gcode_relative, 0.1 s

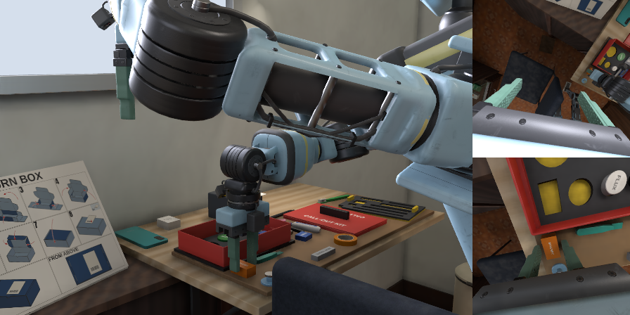R 487 42 38, 0 0 -100, -23 -97 0, 40. L 490 296 376, 1 0 -100, 0 -100 0, 110. Base. Camera 3 867 438, 51 -84 -19, -86 -52 -1

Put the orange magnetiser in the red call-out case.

T1 G91 G1 X0.0 Y0.0 Z0.0 A0.0 B0.0 C0.0 S25.3
